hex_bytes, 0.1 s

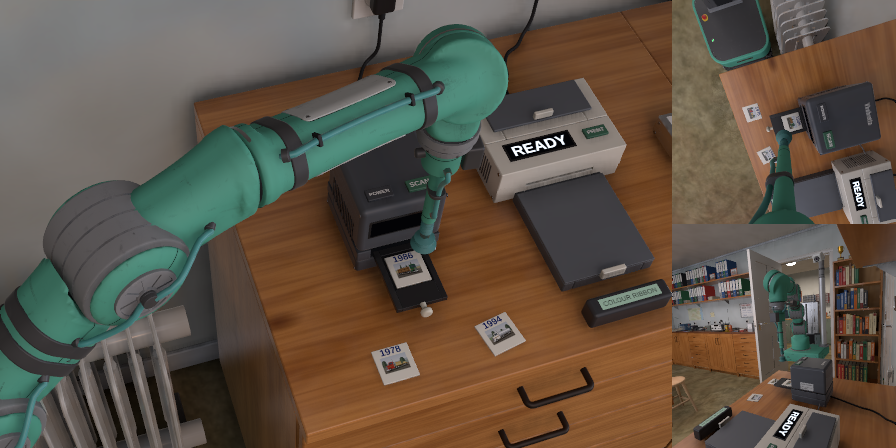R 159 1035 707, 0 100 1, -20 -1 98, 40. Camera 1171, 4 82 58, 100 -5 0

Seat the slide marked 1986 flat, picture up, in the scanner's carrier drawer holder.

8037DC7DC800800800000
